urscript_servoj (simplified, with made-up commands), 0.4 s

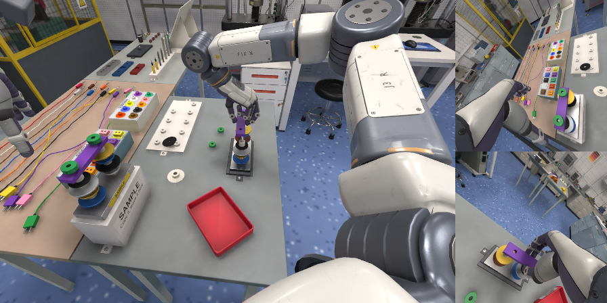R joints 116 45 -124 88 -81 113 -17, 512 -381 165, 0 0 -100, -63 -77 -1, 22, tips 15 29 124, 24 65 125, 6 65 125, -9 40 61, -21 40 55. L joints 105 29 -72 106 73 -101 73, 523 63 328, 0 0 -100, -100 0 0, 96, tips 15 12 123, 21 -106 124, 4 -106 125, -13 -107 122, -28 -104 102. Torso joints 603. Base. Head -36 45. Camera 116 -47 538, 58 -42 -70, -58 -81 0
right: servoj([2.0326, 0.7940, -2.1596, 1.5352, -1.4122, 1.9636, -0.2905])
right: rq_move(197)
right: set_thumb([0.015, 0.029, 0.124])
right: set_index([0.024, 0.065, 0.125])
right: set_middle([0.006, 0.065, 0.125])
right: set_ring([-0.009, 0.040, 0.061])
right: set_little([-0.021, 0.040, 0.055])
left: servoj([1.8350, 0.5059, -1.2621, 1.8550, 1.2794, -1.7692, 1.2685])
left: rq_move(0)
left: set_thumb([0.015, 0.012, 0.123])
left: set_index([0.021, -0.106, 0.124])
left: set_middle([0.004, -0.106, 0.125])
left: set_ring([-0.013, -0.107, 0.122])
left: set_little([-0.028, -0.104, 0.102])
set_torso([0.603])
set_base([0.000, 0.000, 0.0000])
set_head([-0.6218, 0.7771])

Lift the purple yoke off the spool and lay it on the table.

right: servoj([1.9489, 0.6511, -2.1179, 1.6098, -1.4808, 1.8739, -0.3437])
right: rq_move(236)
right: set_thumb([0.016, 0.044, 0.120])
right: set_index([0.023, 0.057, 0.123])
right: set_middle([0.006, 0.057, 0.122])
right: set_ring([-0.010, 0.040, 0.058])
right: set_little([-0.021, 0.041, 0.053])
set_base([0.000, 0.000, 0.0003])
